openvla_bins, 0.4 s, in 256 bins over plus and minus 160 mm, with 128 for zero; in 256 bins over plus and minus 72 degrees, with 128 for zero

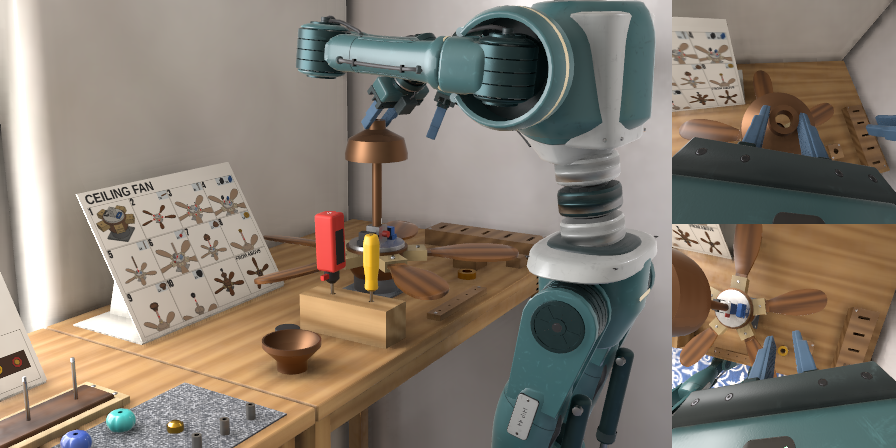R 217 -205 1951, -33 90 28, 16 -23 96, 24. L 84 -213 1800, -42 53 74, 81 -14 57, 39. Base. Camera 1358, -1 -97 -23

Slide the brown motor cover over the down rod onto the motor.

128 128 128 128 128 128 56 128 153 134 128 128 128 68 128 128 128
